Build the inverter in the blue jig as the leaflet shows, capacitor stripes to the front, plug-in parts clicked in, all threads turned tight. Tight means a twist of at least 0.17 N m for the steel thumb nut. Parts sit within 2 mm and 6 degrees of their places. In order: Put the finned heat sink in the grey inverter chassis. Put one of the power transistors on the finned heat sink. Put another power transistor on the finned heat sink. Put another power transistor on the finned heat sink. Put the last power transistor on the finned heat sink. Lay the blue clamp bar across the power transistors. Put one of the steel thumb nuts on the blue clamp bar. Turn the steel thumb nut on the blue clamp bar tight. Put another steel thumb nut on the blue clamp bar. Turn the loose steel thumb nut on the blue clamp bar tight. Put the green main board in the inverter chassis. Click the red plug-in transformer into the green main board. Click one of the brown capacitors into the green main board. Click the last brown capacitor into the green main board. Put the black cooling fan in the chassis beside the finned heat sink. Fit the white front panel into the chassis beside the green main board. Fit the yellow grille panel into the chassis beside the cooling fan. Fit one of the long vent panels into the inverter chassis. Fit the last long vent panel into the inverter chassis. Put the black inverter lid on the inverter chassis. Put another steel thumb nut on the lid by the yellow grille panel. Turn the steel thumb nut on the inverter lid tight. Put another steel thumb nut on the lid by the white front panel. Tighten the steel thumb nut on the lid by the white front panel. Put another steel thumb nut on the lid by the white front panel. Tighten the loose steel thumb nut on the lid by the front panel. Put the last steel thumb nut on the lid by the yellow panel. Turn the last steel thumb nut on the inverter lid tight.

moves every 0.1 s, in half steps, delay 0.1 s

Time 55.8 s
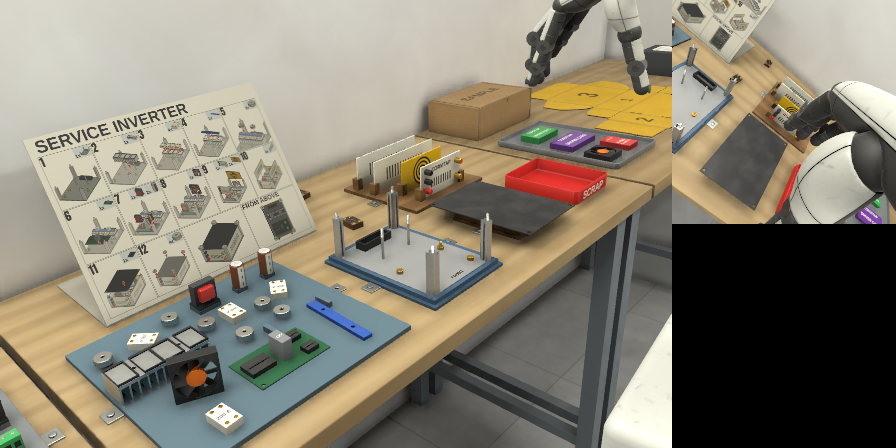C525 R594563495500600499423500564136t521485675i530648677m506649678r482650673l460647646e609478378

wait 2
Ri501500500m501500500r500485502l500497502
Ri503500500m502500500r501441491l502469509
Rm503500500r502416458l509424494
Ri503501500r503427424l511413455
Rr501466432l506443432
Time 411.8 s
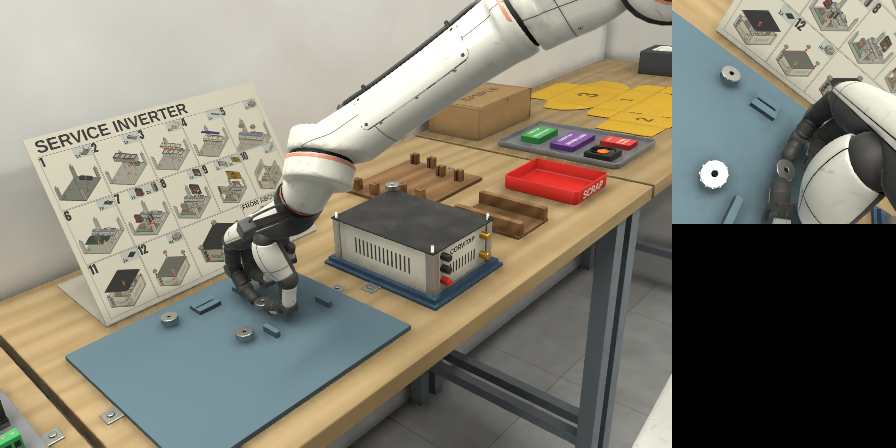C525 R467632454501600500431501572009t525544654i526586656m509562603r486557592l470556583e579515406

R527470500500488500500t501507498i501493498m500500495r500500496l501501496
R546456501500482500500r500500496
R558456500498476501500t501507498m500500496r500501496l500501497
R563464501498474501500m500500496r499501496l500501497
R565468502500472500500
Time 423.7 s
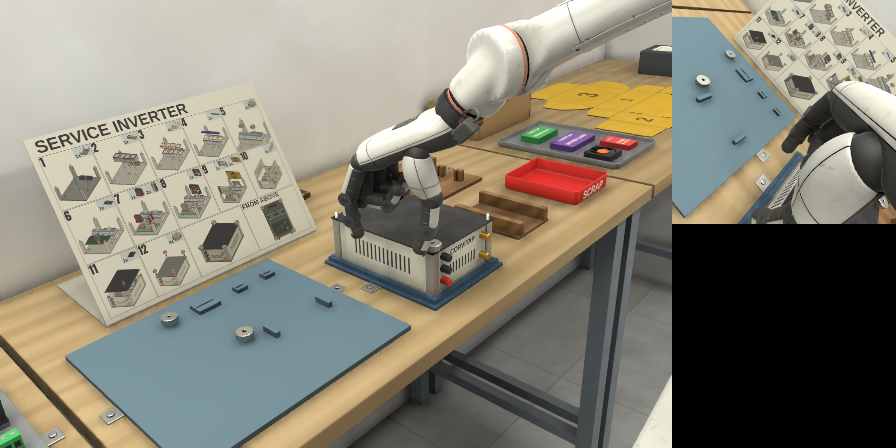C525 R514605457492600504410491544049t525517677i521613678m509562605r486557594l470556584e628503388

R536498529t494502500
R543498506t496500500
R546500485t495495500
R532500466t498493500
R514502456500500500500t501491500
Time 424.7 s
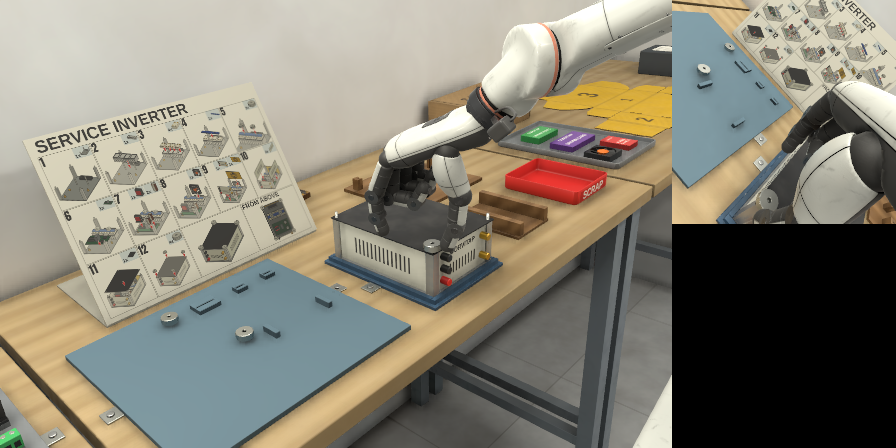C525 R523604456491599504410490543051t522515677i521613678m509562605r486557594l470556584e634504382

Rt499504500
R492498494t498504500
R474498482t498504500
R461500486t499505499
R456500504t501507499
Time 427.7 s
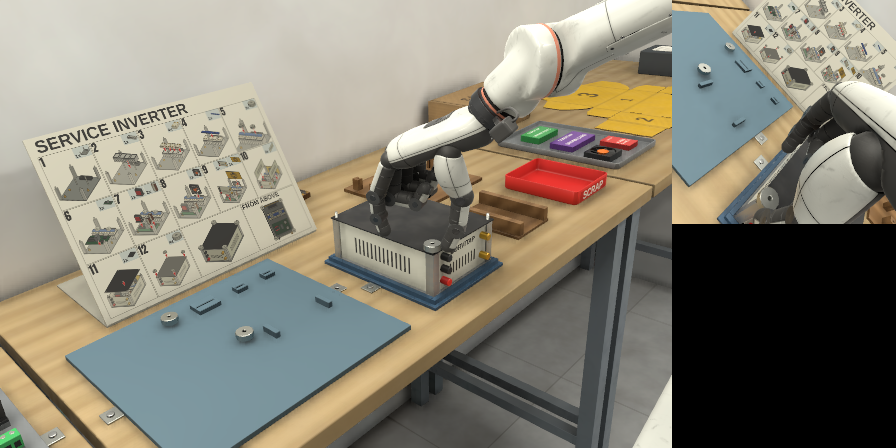C525 R524605456491599504410490543050t521516677i521613678m509562605r486557594l470556584e635504382

R502494501t500506496i500494490
R502486501t501511488i502488480
R506484500499500498500t501511483i502489480
R512492499499500496500t501502498i503491488
R516502497496500495500t499488511i502490497
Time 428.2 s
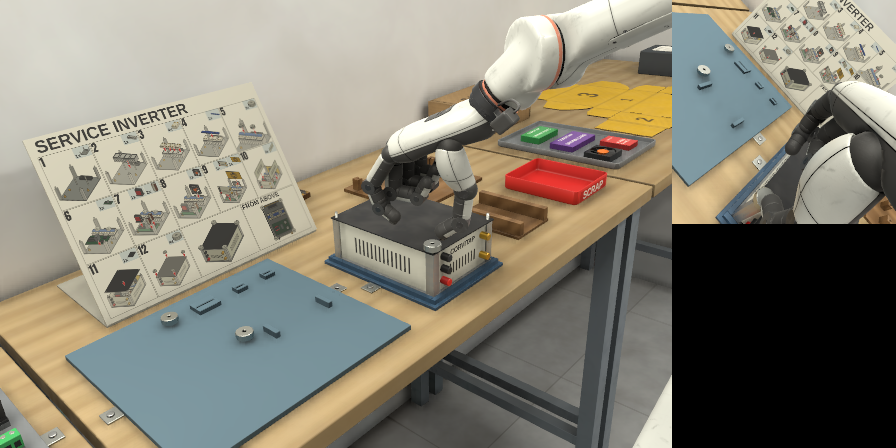C525 R525602456492600504410491543030t523530663i523601658m509562605r486557594l470556584e636505381

R518508497496500495500t501500508i500501501
R518514497496500495500t502522485i500500499m500500498r500500498l501500499
R515518496498500494500t500510483i500496500m500500501r500500501l501500500
R512518497498500494500t500506484i501494499r500500501
R506518498t500501494r500500501l500500501
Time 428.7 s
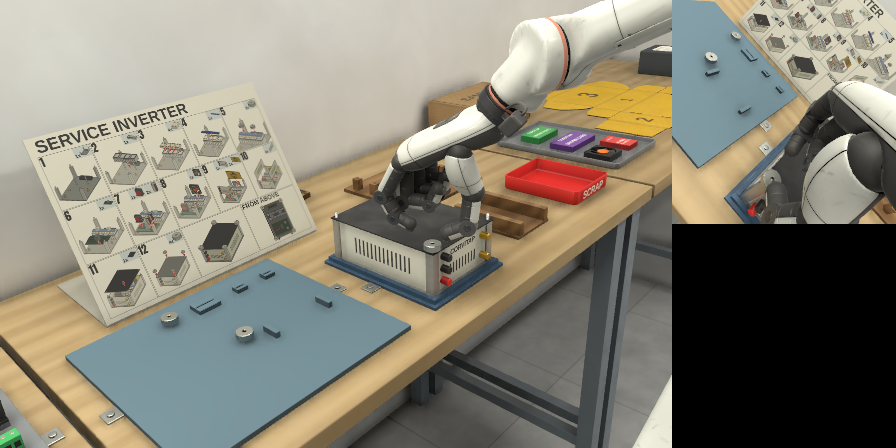C525 R529606454497600501410496544019t524538659i524594656m509561605r486557593l470556584e636505380

R502518501i500498500
R500514500
R500508500t500501500i499500500
Rt500502499i500498499m500500499r500500499l500500499
Rt499500500i500499500m499500500r500500499l501500500
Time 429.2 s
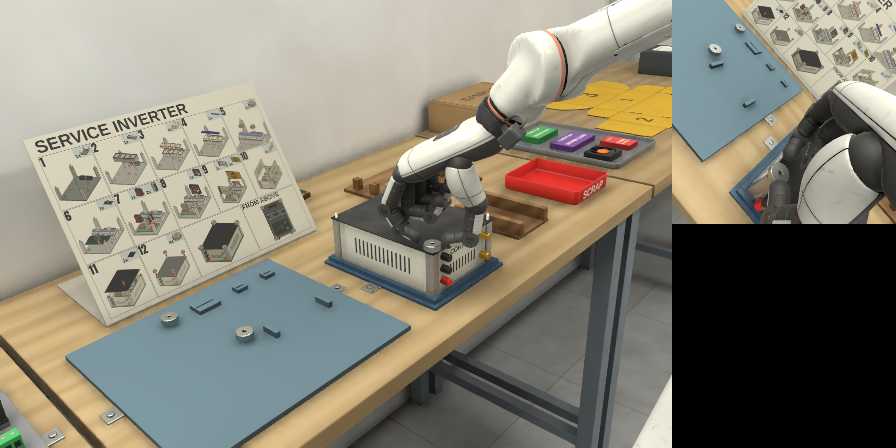C525 R529609454498600501410497544014t524541655i524591656m509561606r486557594l470556585e635504382

Rt500500499
Rt500503499i500496499m500500498r500500498l500500499
Rt500505500i500495500m500501500r500500501l500500501
Rt500504501r500500501
Rt500503501i500496501l500500501
Rt500498500i500495500m500500501
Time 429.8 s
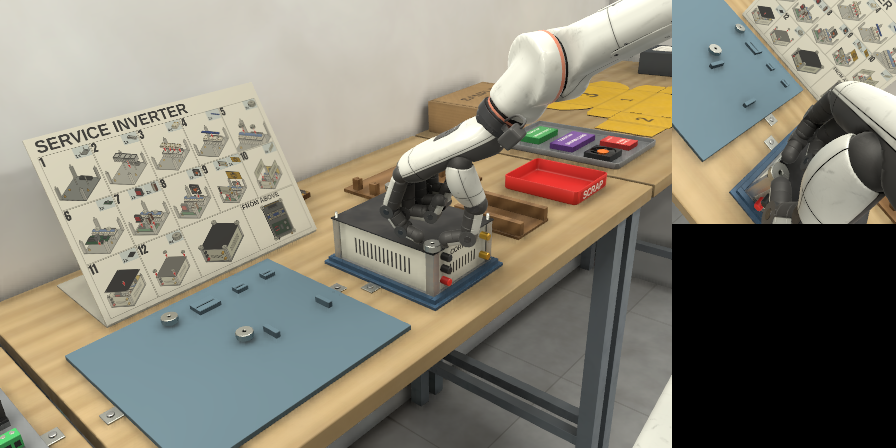C525 R529609454497600501410497544008t524545654i525587657m509562605r486557594l470555585e635504382

Ri500495500
Ri501494500
Ri500498499
Rt501508498i501494496m500500499r500500498l501500499
Rt502516495i503487492m500500496r500500496l501500496
R502500499t503524490i505479487m500500495r500500496
Rt503526488i505476485m500500495r500500496l501501496
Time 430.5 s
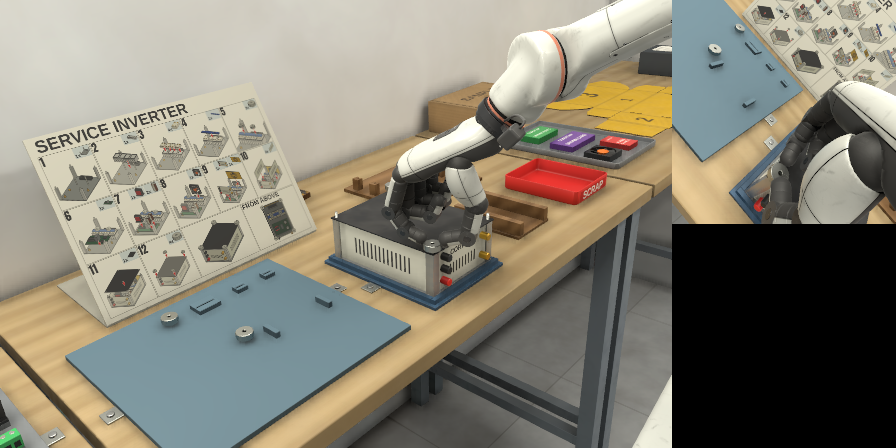C525 R529609454498600501410497544007t524544654i526583657m509562604r486557592l470556583e635504382

Rt504527487i506475484m500500495r500500496l501501496
R502502501500506500500m500500496r500500496
R502502501500518500500m500500496r500501496l500501497
R502502501500526500500m500500496r500501496l500501497
R504502501500528500500
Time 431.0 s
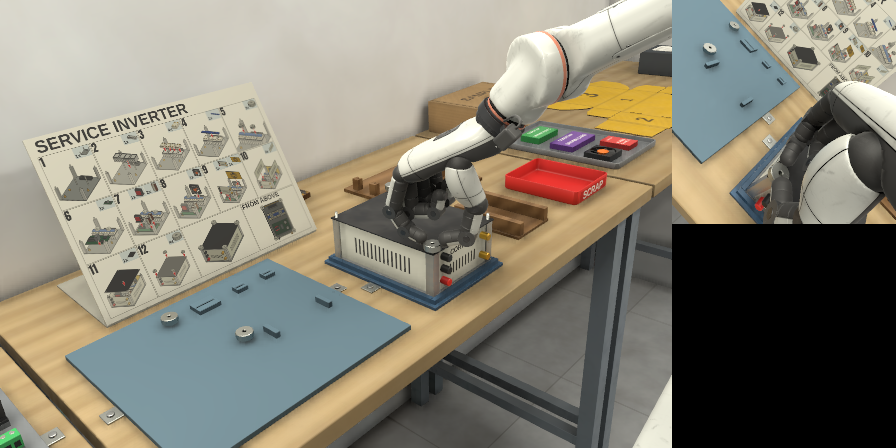C525 R530609454498600501413498549006t523545654i525583657m509562596r486557586l470557578e636505381

R504502501500530500500m500500496r499501496l500501497
R504502501500530500500
R504502499500532500500m500501497r499501497l500501497
R504502499500534500500m500502498r500502498l500501498
R504502499502536499500
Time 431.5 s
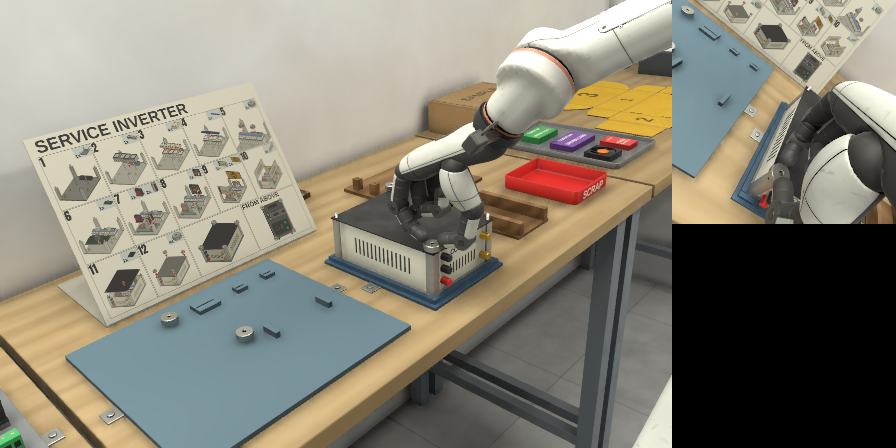C525 R530609454498600501431498572006t522546654i525583657m509562591r486558581l469559573e638505382

R504502501502536499500
R504502499500540500500m500500499r499502499
R504502499499556498500
R504502499499572498500
R503502497502580499500
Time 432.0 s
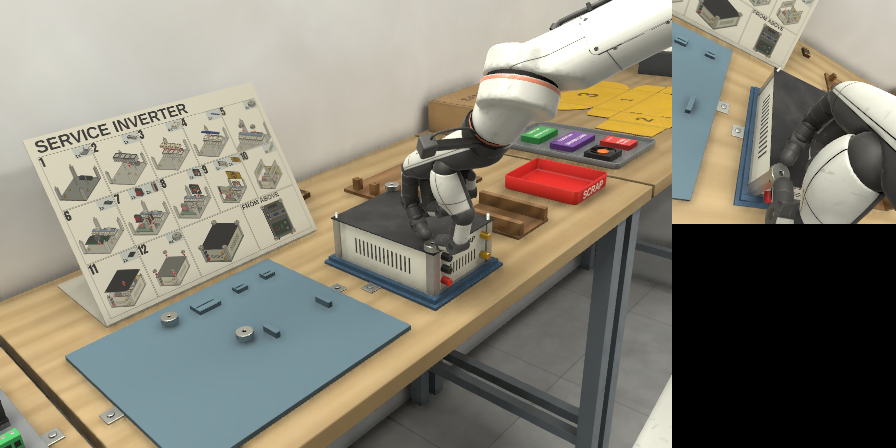C525 R530609454499600502463497593006t521546655i525583657m509564589r485561579l469559572e635504387

R503502497502576499500
R503502497499548498500
Rt511526487
R506502498499506498500
hold
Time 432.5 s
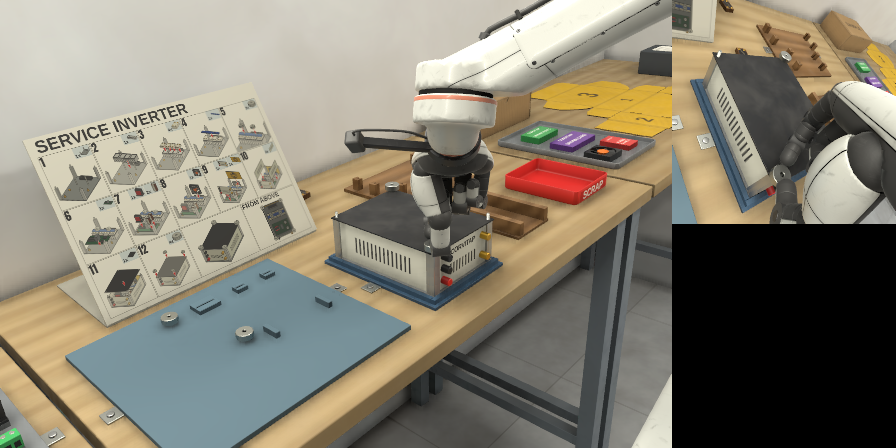C525 R530609454500600504513496599006t517546655i525583657m509564589r485561579l469559572e622503393

hold
R505502496500546500500
R505502494500586500500t513527486i505475484
R502502493499568498500
hold
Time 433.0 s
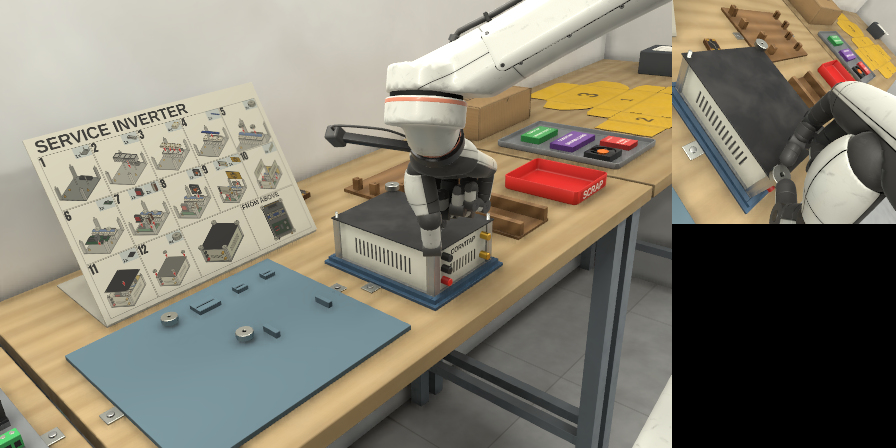C525 R531609454501600504542496591006t517546655i526583658m509564589r485561579l469559572e612504395

hold
R503502497498504501500
hold
Rt511522489i502478487
R501502496t504509497i500492496
